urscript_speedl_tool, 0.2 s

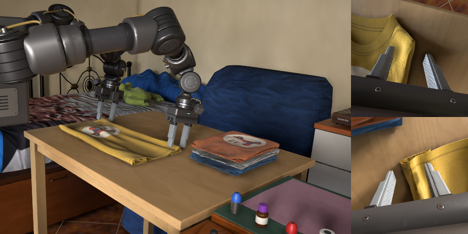R 26 386 1176, -15 98 -15, -71 -22 -67, 50. L -269 387 1472, -15 98 -15, 71 21 67, 50. Base. Camera 1193, 1 24 97, 100 -5 0

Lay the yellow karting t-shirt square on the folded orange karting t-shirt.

speedl(in_tool([0.000, -0.026, -0.014, 0.23, -0.02, -0.01]), a=5) # right
rq_move(138) # right
speedl(in_tool([0.000, 0.029, -0.010, -0.25, 0.00, 0.00]), a=5) # left
rq_move(139) # left
set_base([0.000, 0.000, 0.00])
